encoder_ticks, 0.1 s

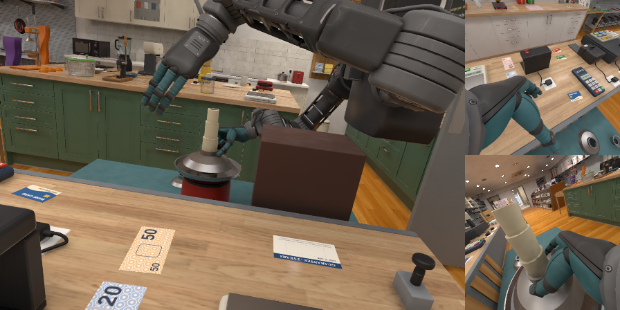R joints 21 28 -57 122 -17 -71 124, 501 -1 210, 49 64 -59, 79 -61 0, 45, tips 15 5 125, 15 87 125, 6 44 67, -10 42 59. L joints 102 70 -86 114 -110 91 -45, 561 343 435, 46 -40 -80, -20 -92 34, 96, tips 15 12 123, 21 -106 124, 4 -106 125, -13 -107 122. Torso joints 374. Base. Camera 367 952 523, 6 -95 -32, -99 -10 12
2287,2362,1400,3433,1852,1237,3458,45,15,5,125,15,87,125,6,44,67,-10,42,59,3209,2849,1072,3344,791,3078,1535,96,15,12,123,21,-106,124,4,-106,125,-13,-107,122,374,0,0,2048

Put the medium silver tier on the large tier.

2286,2364,1401,3435,1852,1237,3458,45,15,6,125,15,88,125,6,44,73,-10,41,65,3209,2849,1072,3345,792,3078,1535,96,15,12,123,21,-106,124,4,-106,125,-13,-107,122,374,0,0,2048
